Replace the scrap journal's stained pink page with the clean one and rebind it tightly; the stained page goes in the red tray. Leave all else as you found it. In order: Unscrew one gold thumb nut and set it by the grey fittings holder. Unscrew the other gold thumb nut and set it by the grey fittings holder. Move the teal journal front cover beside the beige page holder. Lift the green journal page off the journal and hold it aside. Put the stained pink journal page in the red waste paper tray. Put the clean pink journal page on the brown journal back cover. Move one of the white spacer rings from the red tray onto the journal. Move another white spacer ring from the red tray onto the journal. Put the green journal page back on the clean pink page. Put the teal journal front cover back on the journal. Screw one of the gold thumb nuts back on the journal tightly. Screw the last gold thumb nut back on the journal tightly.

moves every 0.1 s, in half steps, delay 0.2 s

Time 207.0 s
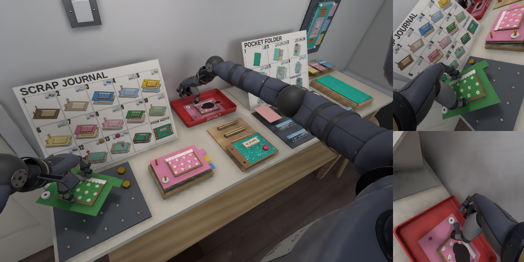C544 R499638443500600500417500556018t517524607i517570608m506544574r490540566l478539559e575585374 L430625326500600500492500400057t514489625i524419626m507415625r490457556l478459551e421578223

R502540498
R502538500
R502530500
R500518500
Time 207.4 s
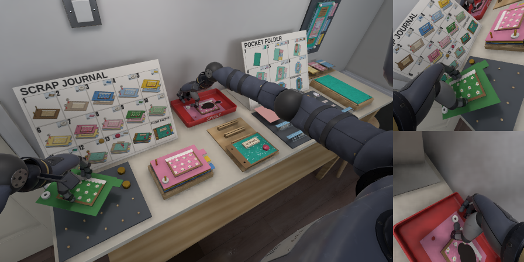C544 R500645443500600500417500556018t517524607i517570608m506544574r490540566l478539559e574588373 L430625326500600500492500400057t514489625i524419626m507415625r490457556l478459551e421578222

R500510498
hold
hold
hold
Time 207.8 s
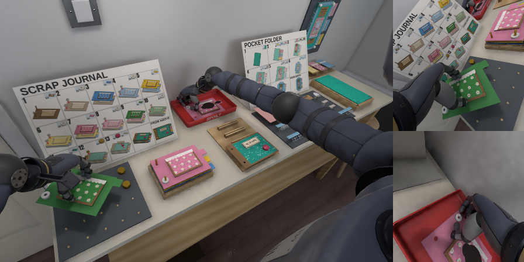C544 R500648442500600500417500556018t517524607i517570608m506544574r490540566l478539559e573589372 L430625326500600500492500400057t514489625i524419626m507415625r490457556l478459551e421578222

Rt501505500i501494500
hold
Ri501494500
Ri500494500
Rt500501500i500494500
